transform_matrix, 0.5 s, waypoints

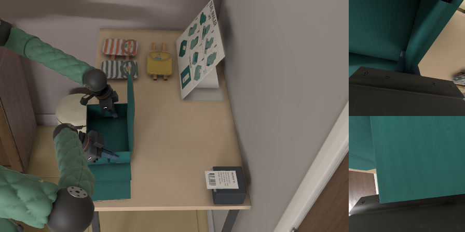R 692 51 831, 80 -4 -60, 6 100 0, 2. L 704 291 804, 33 1 -94, 2 100 2, 9. Camera 679 -882 2097, 16 65 -74, 99 -14 8
right matrix: -0.596 0.058 0.801 0.692 0.037 0.998 -0.045 0.051 -0.802 0.003 -0.597 0.831; gripper: 0.002
left matrix: -0.943 0.021 0.331 0.704 0.025 1.000 0.007 0.291 -0.331 0.015 -0.944 0.804; gripper: 0.009

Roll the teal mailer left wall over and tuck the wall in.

right matrix: -0.596 0.058 0.801 0.692 0.036 0.998 -0.046 0.048 -0.802 0.001 -0.597 0.825; gripper: 0.000
left matrix: -0.963 0.036 0.267 0.704 0.021 0.998 -0.058 0.290 -0.269 -0.050 -0.962 0.802; gripper: 0.005
